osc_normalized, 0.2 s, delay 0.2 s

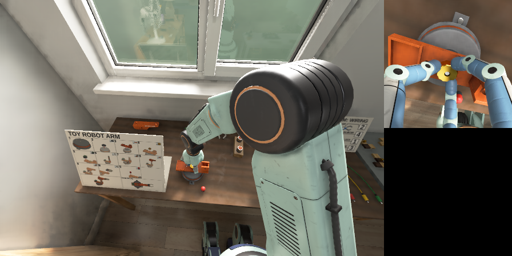R 343 229 61, 0 0 -100, -22 -97 0, 23, tips 0 -20 145, 18 3 145, -15 14 145. Base. Camera 53 215 724, 62 4 -78, 6 -100 0

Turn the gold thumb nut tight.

[0.000, 0.000, 0.000, 0.000, 0.001, 0.012, 0.45, 0.000, -0.032, 0.004, 0.028, 0.049, 0.005, -0.041, -0.006, 0.004, 0.000, 0.000, 0.000]
